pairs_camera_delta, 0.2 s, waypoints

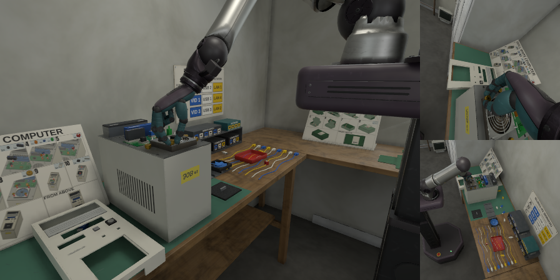R -98 -2 575, 1 96 27, -96 8 -27, 8, tips 16 34 125, 24 56 125, 6 57 125, -10 43 56, -22 42 51. Base. Camera 422, 0 -97 -26

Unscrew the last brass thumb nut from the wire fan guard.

position x=+1 y=-1 z=+2 rotation rx=-0.7 ry=-37.1 rz=-10.2 grip=-8 thumb thumb_x=+0 thumb_y=+16 thumb_z=-5 index index_x=-1 index_y=-5 index_z=-2 middle middle_x=+0 middle_y=-6 middle_z=-3 ring ring_x=+0 ring_y=+0 ring_z=+0 little little_x=+0 little_y=+0 little_z=+0 | base forward=+0 left=+0 turn_left=+0.0
